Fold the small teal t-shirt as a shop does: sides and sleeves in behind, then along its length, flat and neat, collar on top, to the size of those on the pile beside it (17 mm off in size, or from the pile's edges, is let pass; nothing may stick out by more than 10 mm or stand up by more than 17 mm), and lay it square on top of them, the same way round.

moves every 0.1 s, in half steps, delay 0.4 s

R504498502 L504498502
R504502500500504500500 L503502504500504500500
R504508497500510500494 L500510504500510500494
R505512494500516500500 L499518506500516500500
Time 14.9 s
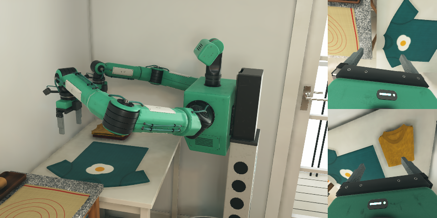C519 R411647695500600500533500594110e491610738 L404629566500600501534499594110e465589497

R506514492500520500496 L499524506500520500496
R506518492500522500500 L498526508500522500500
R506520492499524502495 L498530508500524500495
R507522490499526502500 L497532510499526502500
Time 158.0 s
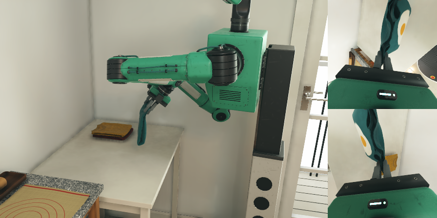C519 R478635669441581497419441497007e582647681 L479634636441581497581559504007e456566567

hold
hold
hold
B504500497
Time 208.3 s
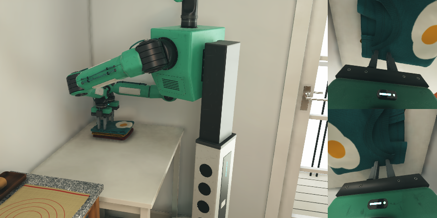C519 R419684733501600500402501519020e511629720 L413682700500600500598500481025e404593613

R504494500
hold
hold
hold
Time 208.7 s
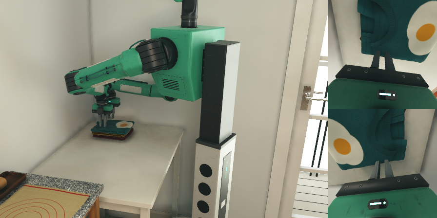C519 R421679733500600500402500519014e513630722 L414679699500600500598500481016e402591612

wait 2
R509506500 L507506495
R515516501 L513516493
R515522501 L513522491
R510522498 L510520494
R505520498 L506516496
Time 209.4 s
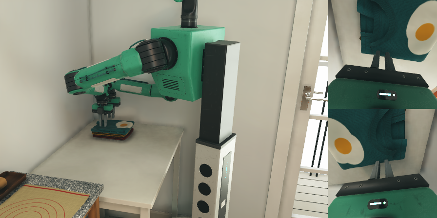C519 R422680734500600500402500519014e514630722 L415679698500600500598500481016e402591611

R503512499 L504512497
R501504498 L501504498500500500497
L501500498500500500496e501496507
hold
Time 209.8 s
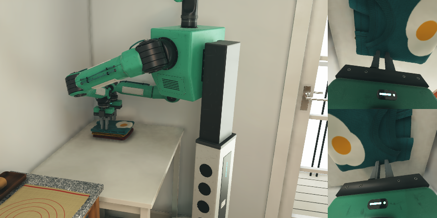C519 R424684734501600500402501519014e515631721 L417683697500600500598500481016e403593611

L501498498500500500503
hold
hold
hold
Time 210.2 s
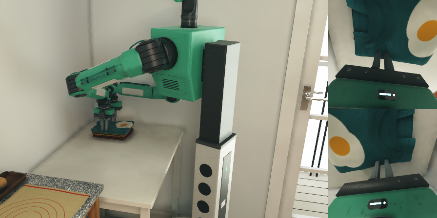C519 R424685734501600500402500519014e516632721 L417684697500600500598500481012e404594612

L503500499
R503500499 L503502499
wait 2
L501498498
hold
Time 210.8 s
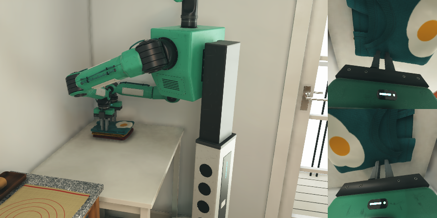C519 R424685734500600500402500519014e516632721 L417685697500600500598500481015e404594612

hold
L501500498
hold
hold
L501500498
hold
hold
hold
L503500499
L503502499
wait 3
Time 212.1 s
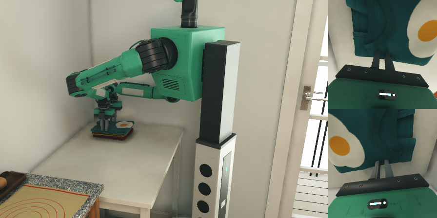C519 R424686734500600500402500519014e516632721 L417685697500600500598500481015e404594612

L501502498
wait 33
R498500499 L500500500
R496502500 L498500499
R496500500 L494500499
R493500501 L491500500
R491500500 L490500502
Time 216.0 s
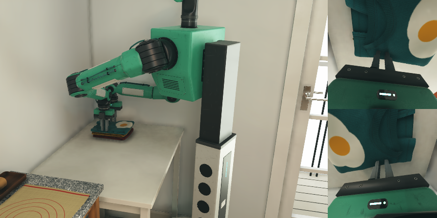C519 R424686734500600500402500519014e516632721 L417685697500600500598500481015e404594612

R491500500 L490500502
R493498501 L488500501
R491498500 L489500499
R490498502 L489500499
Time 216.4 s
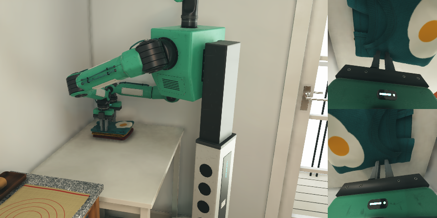C519 R422686734501600500402501519014e514631721 L415685698501600500598499481015e404594612

R491500500 L489500499
R496500500
hold
L498500499
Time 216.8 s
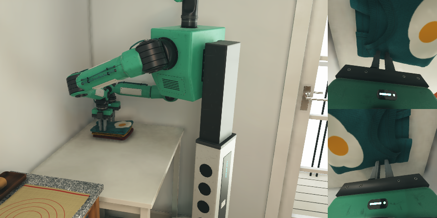C519 R420686734501600500402501519014e512630721 L414685698501600500598499481015e404594612

hold
hold
hold
hold
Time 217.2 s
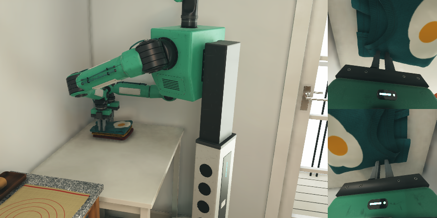C519 R420686735501600500402501519014e511629721 L412685698501600500598499481015e404594612

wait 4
L498498499
L498496499
R498498499 L496498500
R496498500 L496498500
R493498501 L494498499
R491498500 L491498500
R491498500 L491500500
R491498500 L493500501
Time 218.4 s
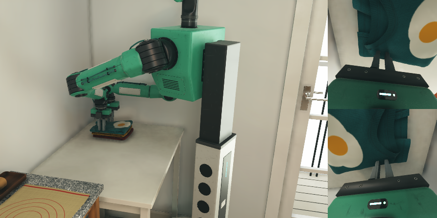C519 R419686735501600500402501519014e510629720 L412685698500600500598500481015e404594612

R493498501 L493498501
R493500501 L491498500
R496500500
L498500499
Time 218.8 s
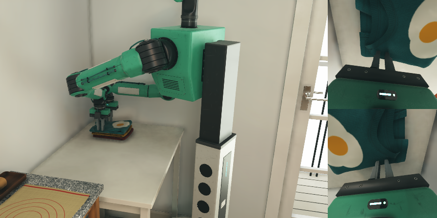C519 R417686735501600500402501519014e508628720 L410685699500600500598500481015e404594612

hold
hold
hold
R501480498501500503505 L501480498500500500505
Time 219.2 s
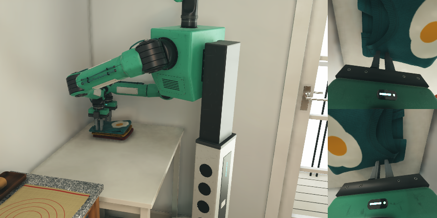C519 R416686735501600500402501519014e507627720 L409685699500600500598500481015e404594613

R501460498501500503523 L500460500500500500523
R499442497500500500500 L500442500
R499434497500500500513 L502436501500500500512e485466499
R496436498500500500500 L499438502e487464500
R498450499 L497450501
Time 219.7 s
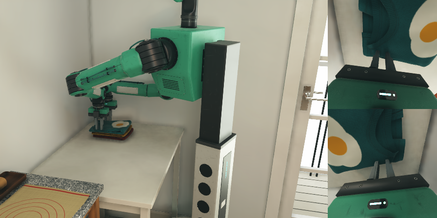C519 R416682735499600500402499519037e508627721 L408681699500600500598500481038e403592612

R498470499 L498472499
L500490500
hold
hold
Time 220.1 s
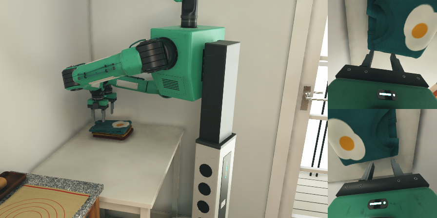C519 R415670735500600500402500519050e507624723 L408669699500600500598500481050e400585611

hold
hold
L503498499
hold
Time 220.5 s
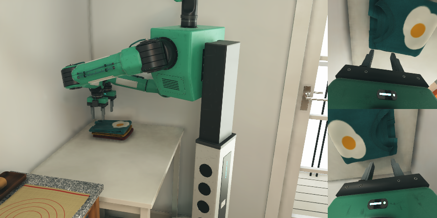C519 R415669735500600500402500519050e506624723 L408668700501600500598499481050e400585611

L503498499
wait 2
R496504500499500497509 L498504499501500498510
R491510500498500495525 L491510500500500496525
R487518500500500491500 L487520498497500492500
R487528500498500490518 L487526498498500490522
R490536502499500488500 L492534498499500488500
R496538500499500488508 L494540499497500487507
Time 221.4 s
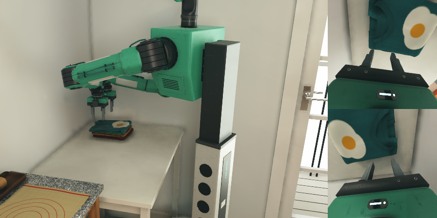C519 R414670735501600500402501519067e504623723 L407669700501600500598499481060e400586611

R499540497498500490500 L499542497498500490500
R503542499497500492495 L504542497499500493496
R505538498 L505538498
R508532497 L507532499
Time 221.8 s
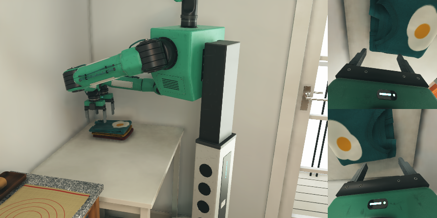C519 R411676736509600499402509519101e497619720 L405675700509600499598491481099e403590613

R506518496 L507516499
L504504497
L501498498
hold
